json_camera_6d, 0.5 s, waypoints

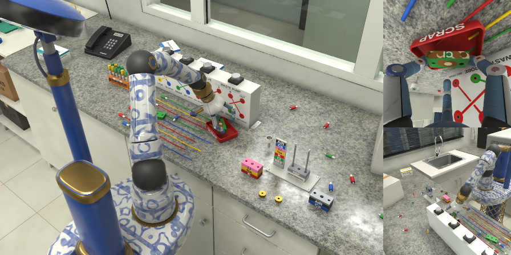R 139 -24 1721, 48 63 62, 29 -77 56, 69, tips 0 -46 147, 41 25 147, -28 16 145. Base. Camera 2036, -5 -77 -64
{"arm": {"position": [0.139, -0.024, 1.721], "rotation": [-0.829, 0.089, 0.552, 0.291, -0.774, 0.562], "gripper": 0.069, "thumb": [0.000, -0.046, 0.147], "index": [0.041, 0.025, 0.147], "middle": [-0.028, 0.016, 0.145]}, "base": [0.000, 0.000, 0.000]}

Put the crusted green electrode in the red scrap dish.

{"arm": {"position": [0.145, -0.007, 1.735], "rotation": [-0.827, 0.085, 0.556, 0.298, -0.773, 0.560], "gripper": 0.053, "thumb": [0.000, -0.036, 0.145], "index": [0.030, 0.011, 0.145], "middle": [-0.028, 0.016, 0.145]}, "base": [0.000, 0.000, 0.000]}
